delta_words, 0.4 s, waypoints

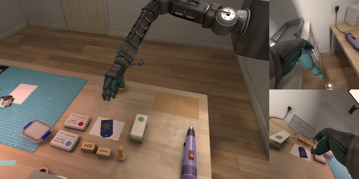R -90 517 536, -19 83 -52, -30 -56 -77, 48, tips 15 37 124, 21 100 125, 4 100 126, -10 40 66. L 518 446 401, -29 96 3, 0 -3 100, 96, tips 15 12 123, 21 -106 124, 4 -106 125, -13 -107 122. Camera 622, 0 67 75, 100 0 0

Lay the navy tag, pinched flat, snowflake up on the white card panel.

done
